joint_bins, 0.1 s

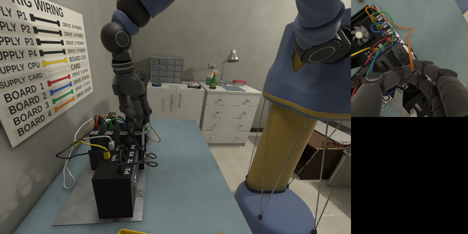R joints 139 42 107 87 37 47 75, 284 -988 981, -11 15 -98, 61 79 5, 0, tips 0 -7 175, 15 12 179, -15 3 175. Torso joints 684. Base. Camera 787 -902 1231, -91 9 -41, 7 100 7

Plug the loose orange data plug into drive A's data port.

129 128 128 128 127 129 130 0 128 128 128 128 128 128 128 128 128 128 128 128 128
